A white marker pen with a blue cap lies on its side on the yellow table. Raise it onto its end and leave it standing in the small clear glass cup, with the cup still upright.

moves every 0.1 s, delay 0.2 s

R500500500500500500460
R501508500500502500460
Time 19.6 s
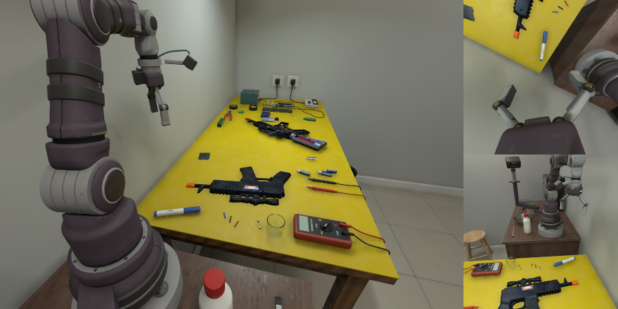C530 R457548368500600500551500414092e456501320

R503520499500504500460
R507537499500507500460
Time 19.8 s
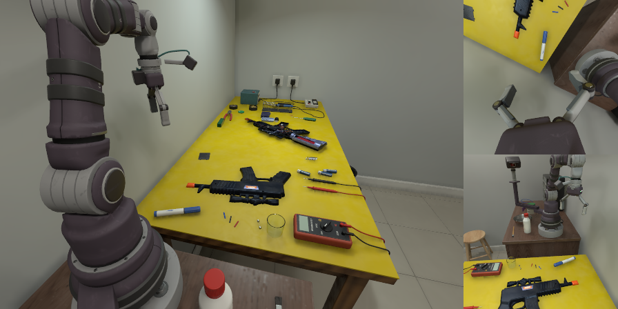C530 R457549368500600500551500414088e456501320

R510550498500509500465
R512560498500511503500
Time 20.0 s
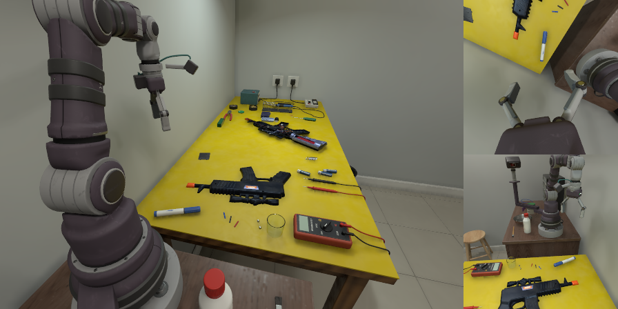C530 R458554367500600500548500412072e457501320

R513564497499512507500
R513564497498512512500
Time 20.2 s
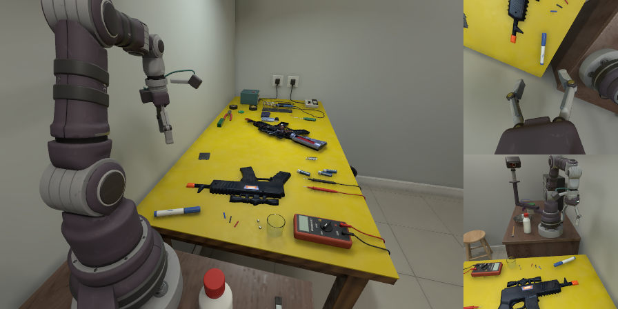C530 R460563367500600500543500410054e459502322

R512563497497512516500
R510560497496512518500
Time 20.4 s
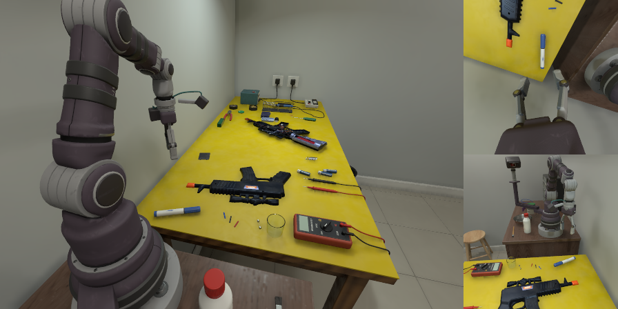C530 R462574367494600499536501407046e462504325

R508557498495511520500
R506554498495511520500
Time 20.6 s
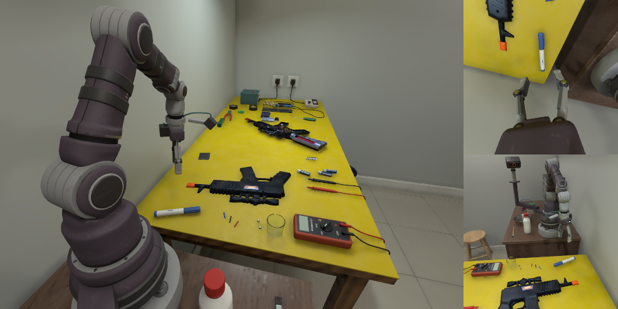C530 R464584366484599497530502405046e467508330

R503552498495510521500
R501547498494509519500
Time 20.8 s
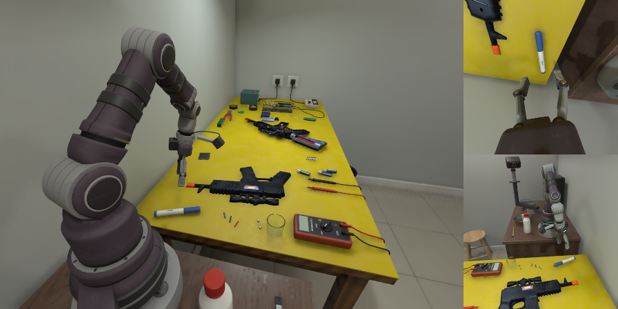C530 R465593366473596496524502403046e473515334

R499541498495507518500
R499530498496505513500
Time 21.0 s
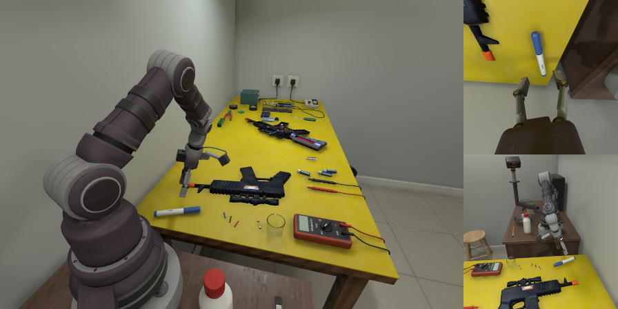C530 R465601366461592495518502402046e479522336

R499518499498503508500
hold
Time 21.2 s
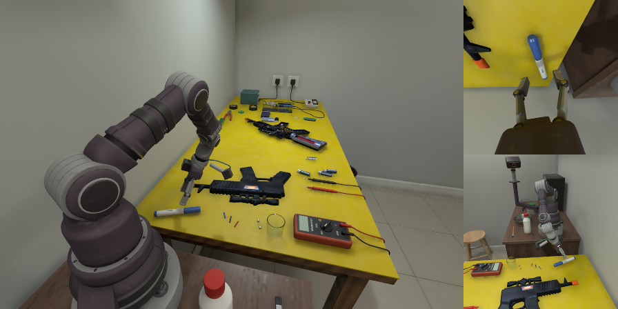C530 R465607365453588494515501401046e482530337

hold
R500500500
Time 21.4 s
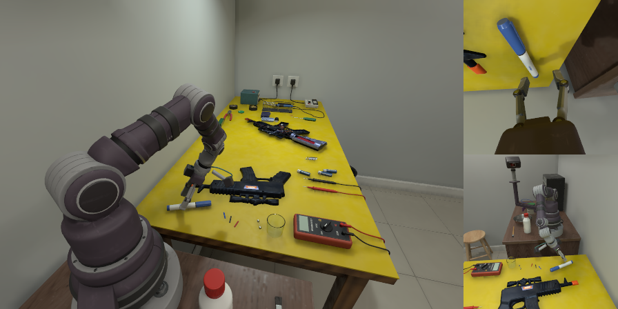C530 R465609365450587493513500401046e483532337

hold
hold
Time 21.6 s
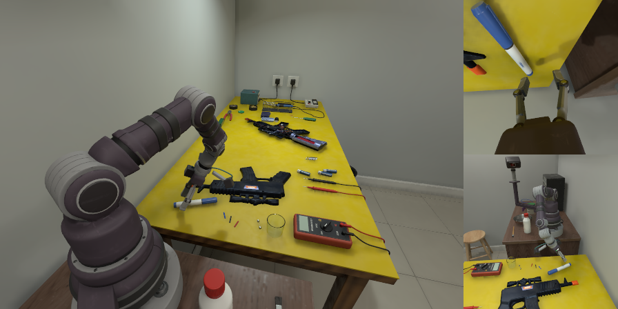C530 R465609365450586493513500401046e483532337

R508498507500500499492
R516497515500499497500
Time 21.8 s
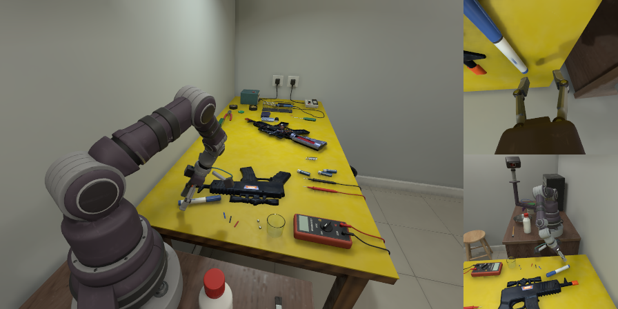C530 R465609365450587494513500401046e483532337

R526495525501498496500
R531495530501497494500
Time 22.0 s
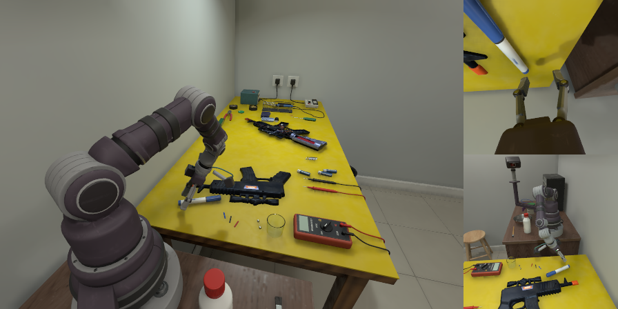C530 R467608367451587493514500401045e483533338

R530498529501498494500
R524502523501498494500
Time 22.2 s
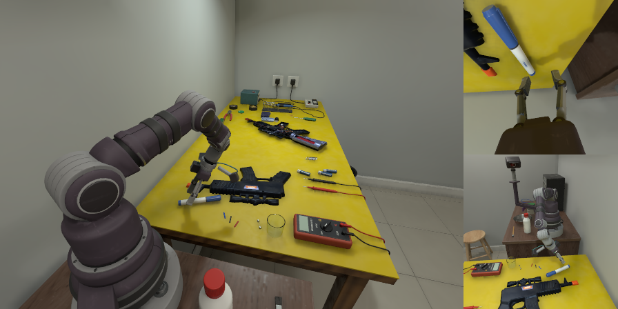C530 R472608372453588493515500401038e483536339

R514504514
R507503507
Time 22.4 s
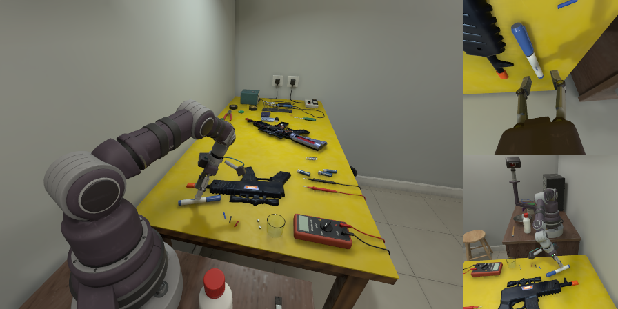C530 R476607376457590493516500401038e482541341

hold
hold
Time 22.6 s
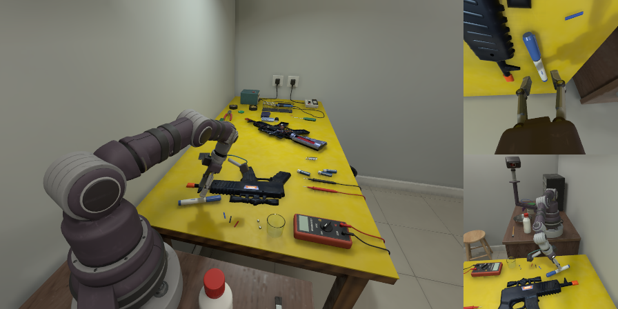C530 R478608377458590493517500401038e481544341

hold
hold
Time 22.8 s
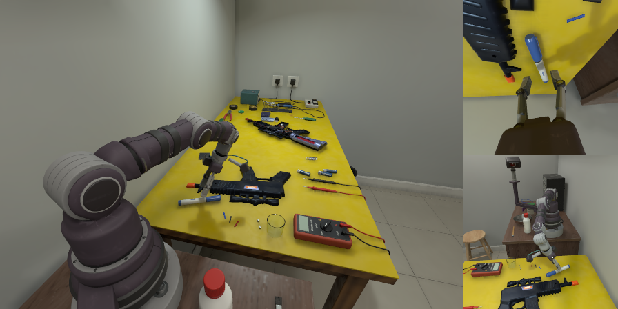C530 R478608378458591493517500401038e481545341

R498511500
R496521499
R494527499
R494525499500500500463
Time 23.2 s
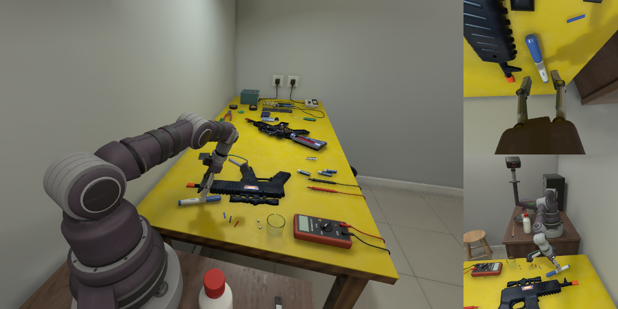C530 R478610378458591493517500401038e481547342

R496518499
R497512500
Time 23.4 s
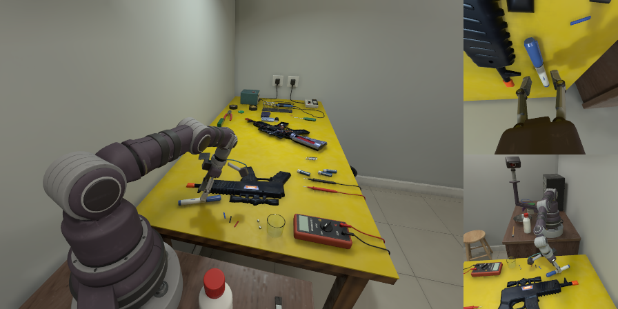C530 R477614377458591493517500401038e480550342

R499507500
hold
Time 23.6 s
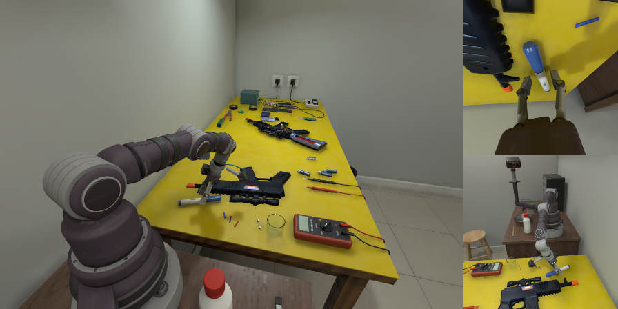C530 R476617377458591493517500401031e479552342

R500501500
hold
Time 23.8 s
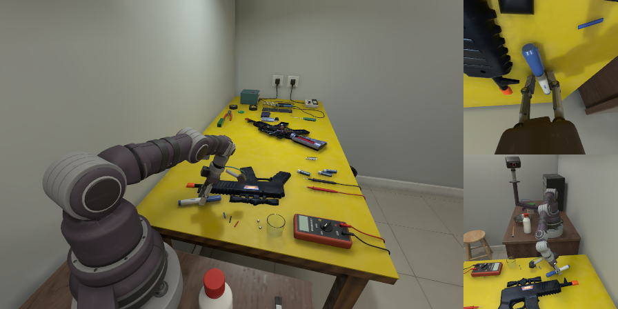C530 R476618377458591493517500401017e479553342

hold
hold
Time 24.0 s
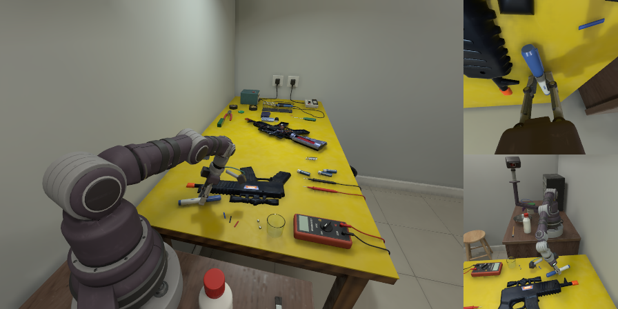C530 R476618377458591493517500401016e479553342

hold
hold
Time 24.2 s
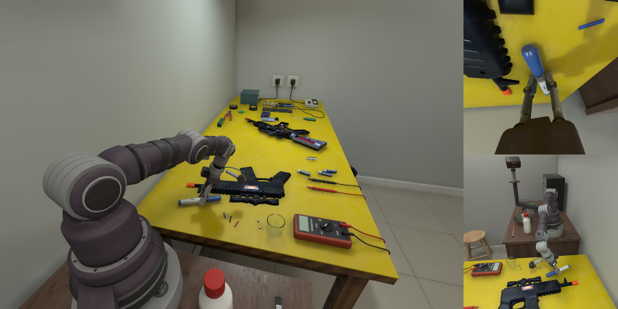C530 R476618377458591493517500401016e479553342

R502494499500500497500
R504486498500501493500
R508476495500502487500
R512469492500503482500
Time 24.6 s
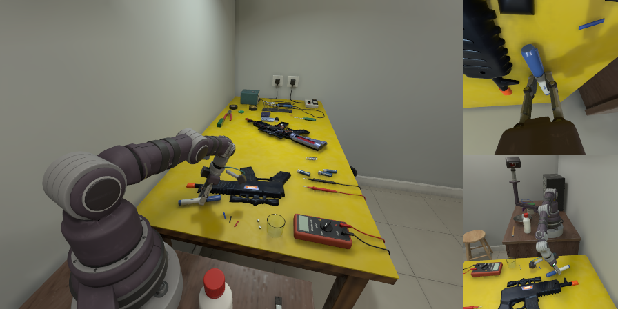C530 R476618377460591493517500401016e479550342

R517466488500504478500
R521466486500504476500
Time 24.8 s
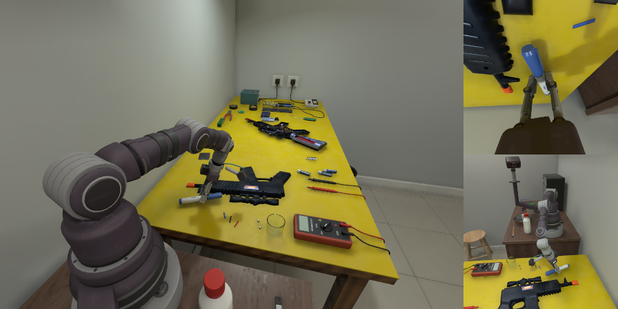C530 R477614377466594494516499401016e479540342

R525468485500505475500
R527470484500504475500
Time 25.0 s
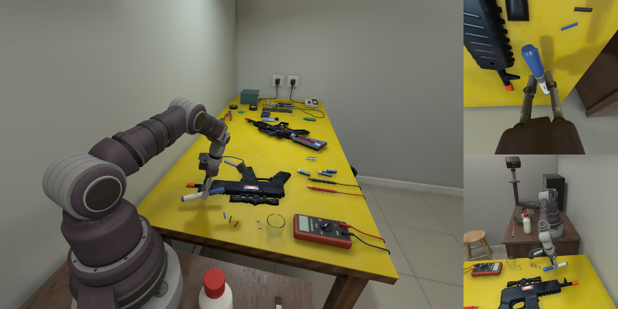C530 R480608375478597494513497401016e477531341

R529473483500504475500
R531475482500504476500
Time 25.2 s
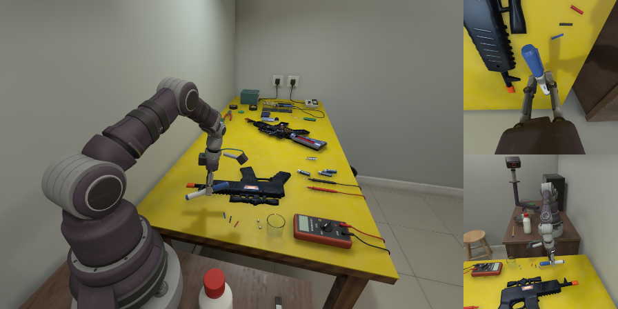C530 R484603372492600495510496401016e474524340

R532477481500504476500
R534479481499505475500
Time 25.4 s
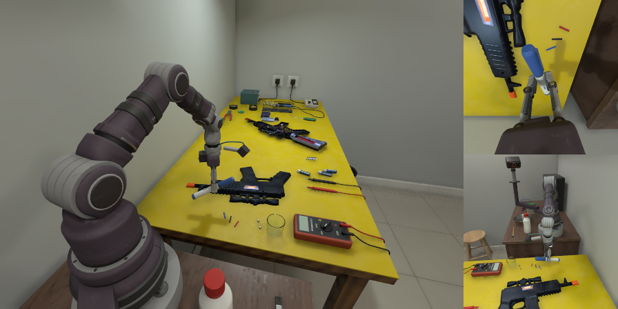C530 R489598370506600495508495400016e470519339

R534482481499504475500
R535484481500504475500e484492499
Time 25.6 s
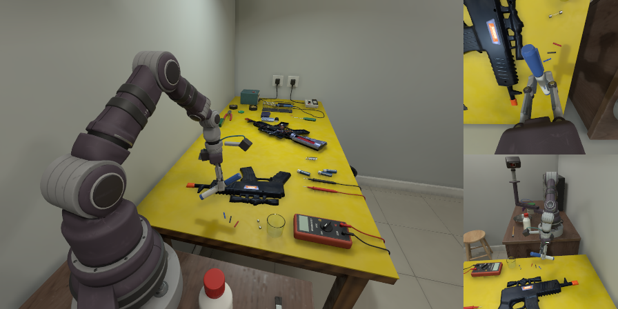C530 R494595366519598495504494400016e468516337

R535486480500504475500
R535488480500504475500
